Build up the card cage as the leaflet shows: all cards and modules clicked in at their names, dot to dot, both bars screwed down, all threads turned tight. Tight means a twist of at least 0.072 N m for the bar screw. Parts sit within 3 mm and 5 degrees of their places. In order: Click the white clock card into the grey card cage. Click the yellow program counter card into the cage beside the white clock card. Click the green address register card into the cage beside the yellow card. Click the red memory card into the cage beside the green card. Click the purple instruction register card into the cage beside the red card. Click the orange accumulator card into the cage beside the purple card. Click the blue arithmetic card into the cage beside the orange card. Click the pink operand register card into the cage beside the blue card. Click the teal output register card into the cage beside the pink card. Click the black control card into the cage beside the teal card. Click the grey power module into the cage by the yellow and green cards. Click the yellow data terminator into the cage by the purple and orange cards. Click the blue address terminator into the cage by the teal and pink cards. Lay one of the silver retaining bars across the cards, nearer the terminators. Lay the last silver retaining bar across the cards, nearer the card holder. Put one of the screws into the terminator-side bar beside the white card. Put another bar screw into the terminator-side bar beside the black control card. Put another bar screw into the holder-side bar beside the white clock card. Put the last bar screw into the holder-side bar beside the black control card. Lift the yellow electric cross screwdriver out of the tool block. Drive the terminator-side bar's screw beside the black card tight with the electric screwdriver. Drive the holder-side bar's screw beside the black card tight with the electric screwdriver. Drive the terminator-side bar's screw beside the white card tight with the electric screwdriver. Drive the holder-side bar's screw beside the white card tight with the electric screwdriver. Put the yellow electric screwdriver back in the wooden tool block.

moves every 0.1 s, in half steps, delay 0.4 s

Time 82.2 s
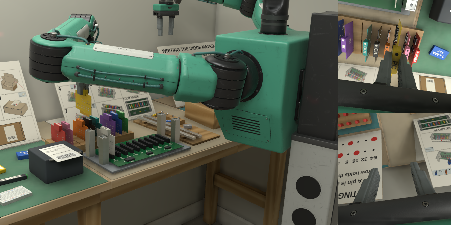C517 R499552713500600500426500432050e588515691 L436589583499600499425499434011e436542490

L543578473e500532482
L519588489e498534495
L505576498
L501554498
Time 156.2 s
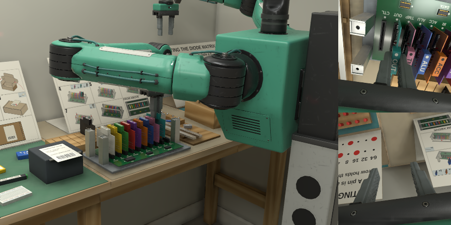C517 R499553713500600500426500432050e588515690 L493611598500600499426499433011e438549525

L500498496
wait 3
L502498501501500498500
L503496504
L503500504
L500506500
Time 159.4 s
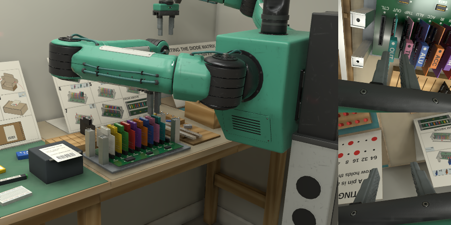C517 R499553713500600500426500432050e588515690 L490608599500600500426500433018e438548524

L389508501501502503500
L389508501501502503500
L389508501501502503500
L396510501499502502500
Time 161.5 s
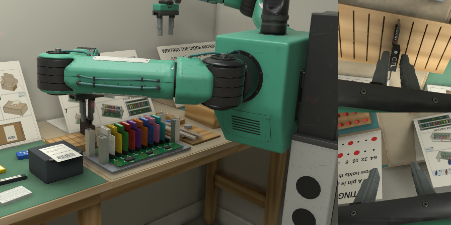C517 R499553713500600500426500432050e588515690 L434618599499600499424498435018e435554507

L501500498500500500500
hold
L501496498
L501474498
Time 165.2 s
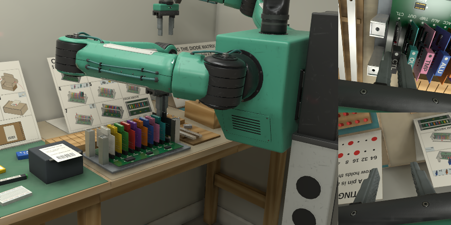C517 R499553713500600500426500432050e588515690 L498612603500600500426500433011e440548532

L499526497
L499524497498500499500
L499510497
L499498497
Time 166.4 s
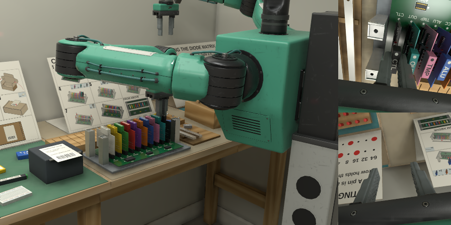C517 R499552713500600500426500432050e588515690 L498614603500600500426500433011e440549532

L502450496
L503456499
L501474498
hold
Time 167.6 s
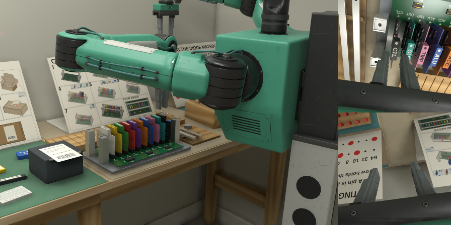C517 R499552713501600500426501432050e589515691 L498604604500600500426500433018e441544531

B479446501
B481452500
R496498494500500500500 B485462500
L496498494 B490475500
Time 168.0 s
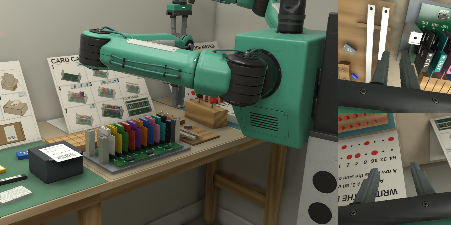C517 R517552723500600500426500432050e603515699 L515604614500600500426500433018e455544540

B496490500
hold
hold
hold
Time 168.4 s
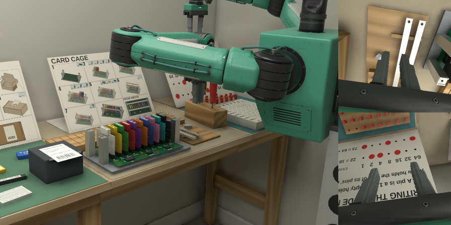C517 R534553735500600500426500432050e621515711 L532604626500600500426500433018e473544552

hold
hold
hold
hold
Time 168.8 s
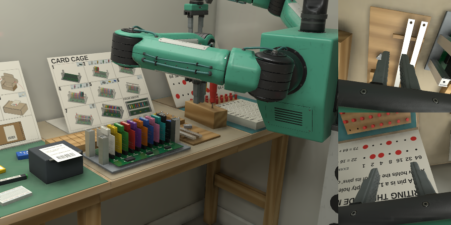C517 R533553734500600500426500432050e623515713 L532605625501600500426500433018e475544553

hold
hold
hold
L508480497500498500532
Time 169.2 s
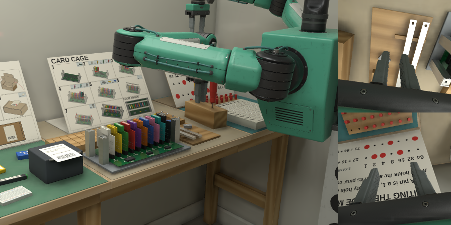C517 R534553735500600500426500432050e624515713 L533604626500600500426500433018e475544554

L515464497
L518464496500498500500
L515476497500498500500
hold
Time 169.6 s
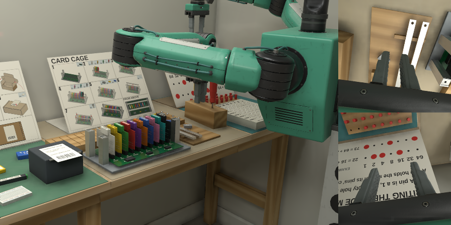C517 R534553735500600500426500432050e623515713 L533604626500600500426500433022e475544554

hold
hold
L495508504502470501491
L492516512502440501500
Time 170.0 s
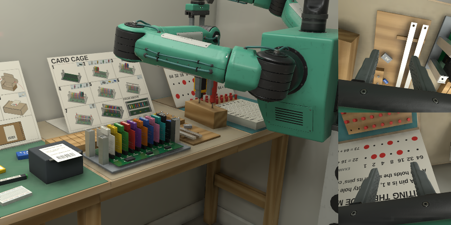C517 R534553735500600500426500432050e623515713 L536598626500600500427500432050e476541555

L487524516500422500500
L486526518500414500500
L486528518500410500500e501508507
L486526518503410499500e504502509
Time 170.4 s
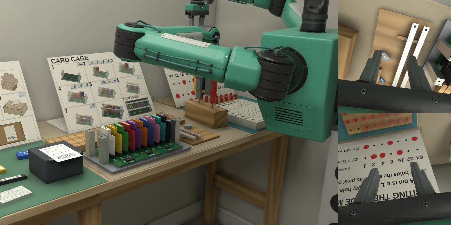C517 R534553735500600500426500432050e623515713 L535599627500600500438500422041e476541555

L486526518503412499500
L485526520501410498500
L486528518500410500500
L486528518500410500500
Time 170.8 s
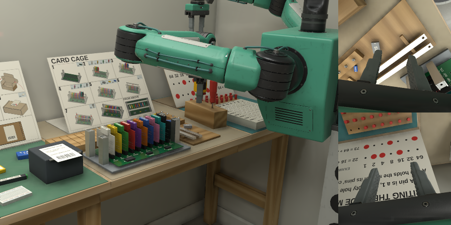C517 R534553735500600500426500432050e623515713 L532605631500600499495499400041e477542557

L486526518502410501500
L485526517502412501500
L486526518500412500500
L486528518501410498500
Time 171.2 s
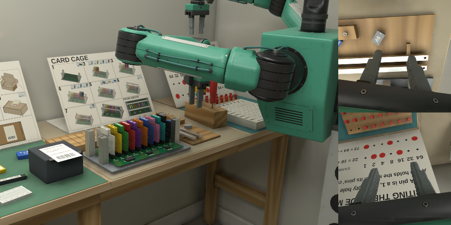C517 R534553735500600500426500432050e623515713 L529611635500600499557499418041e477544559

L487528516502414501500e503514511
L489532512502422501500e503512508
L494536508500452500500
L495540504500482500500
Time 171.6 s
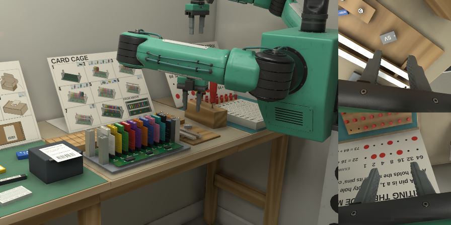C517 R534553735500600500426500432050e623515713 L526617640500600499595499470041e478547561

L497524501
L501506498
hold
hold
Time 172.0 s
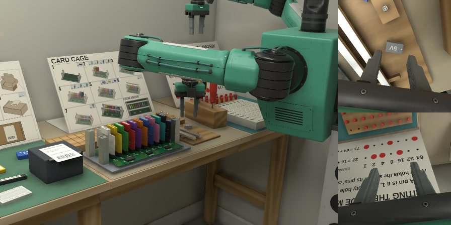C517 R534553735500600500426500432050e623515713 L524625642500600499599500515041e479550563

L501512498502502501500
L502526496502504501500
L500536496
L500532496500502500500
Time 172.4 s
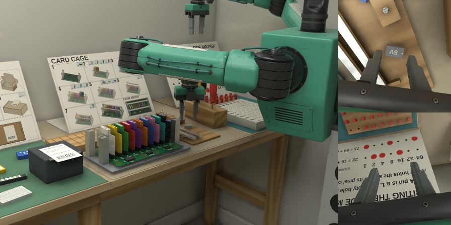C517 R534553735500600500426500432050e623515713 L524627643500600500599500515041e479552564

L501520498
L501506498500500500460
hold
hold
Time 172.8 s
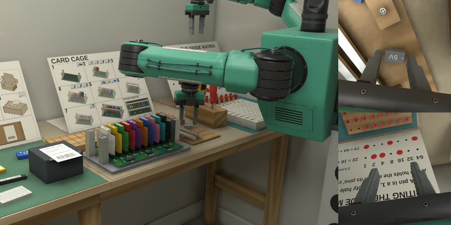C517 R534553735500600500426500432050e623515713 L524633642500600500599500513041e479555564

hold
hold
hold
L502498496
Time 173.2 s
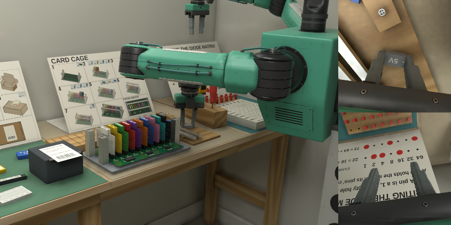C517 R534553735500600500426500432050e623515713 L524635642500600500599500513031e479556565

hold
L501494498
L501474498500506500500
L501448498500516500500
L502418496500532500500
L499398493500546500500
L489392481500560500500
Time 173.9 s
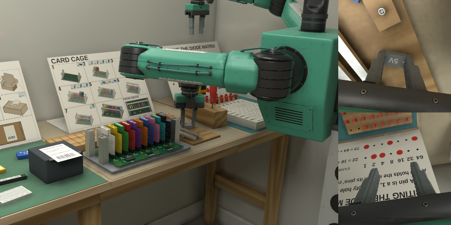C517 R534553735500600500426500432050e623515713 L524634642500600500599500513031e479556565

L481402463500566500500
L465430437500568500500
L452460414500566500500e472482409
L444482404500562500500
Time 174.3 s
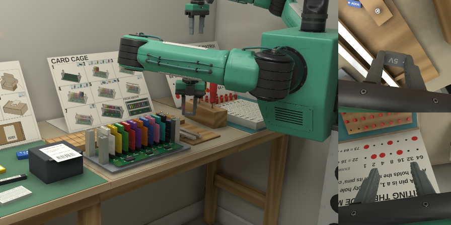C517 R534553735500600500426500432050e623515713 L524619642500600500600500491031e478548563

L441492400499558502500
L443500401497556501500
L443500401497556501500
L442500403498554499500
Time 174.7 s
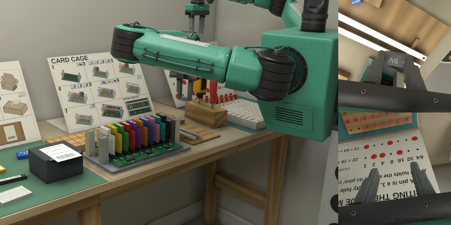C517 R534553735500600500426500432050e623515713 L517604631500600501584501446031e474540548

L442500403500554500500e503512385
L443500401500556500500e511508382
L443498401499556502500
L443498401499556502500
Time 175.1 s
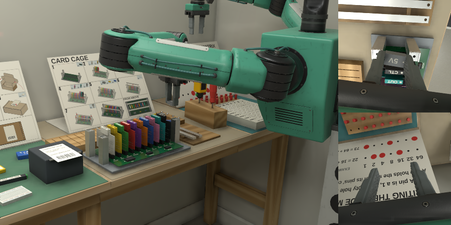C517 R534553735500600500426500432050e623515713 L504603607500600501550501414031e470543518

L443498401499556502500
L443500401497556501500
L444504404497558501500e540512404
L446522412499562502500e542512414
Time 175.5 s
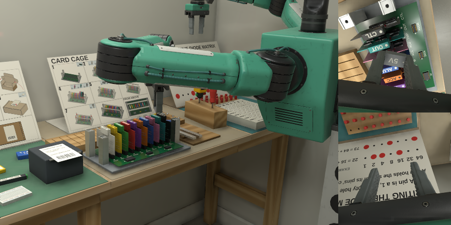C517 R534553735500600500426500432050e623515713 L493603589500600501517501402031e473545498

L454544420499568502500
L469574446500568500500
L483590471500562500500
L494580490499544502500
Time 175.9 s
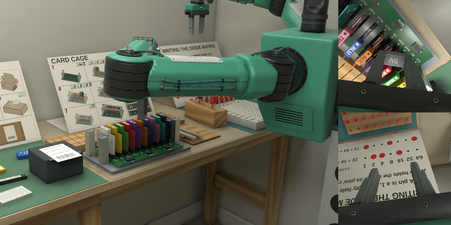C517 R534552735500600500426500432050e623515713 L482604568500600500476501403031e481549475

L499556497499526502500
L502528501499512502500
L502508501502504501500
hold
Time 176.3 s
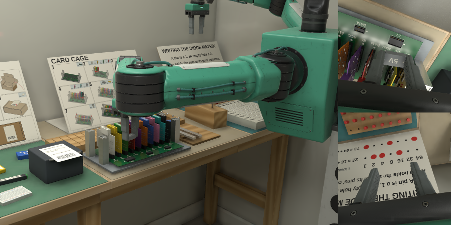C517 R534552735500600500426500432050e623515713 L474618556501600501434501424031e487554464

L503496499500500500500
hold
hold
hold
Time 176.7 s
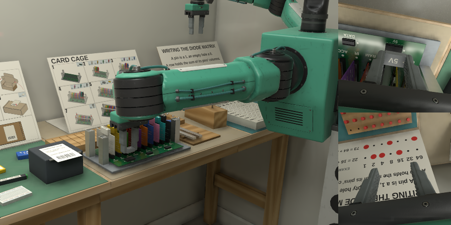C517 R534553735500600500426500432050e623515713 L474626556500600500426500433031e487556465

hold
hold
L504498502
hold
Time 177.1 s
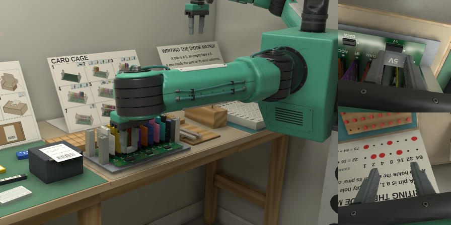C517 R534552735500600500426500432050e623515713 L474626556500600500426500433031e487556465

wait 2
L504512497
L505524496500498500500
L507522495
L507512495
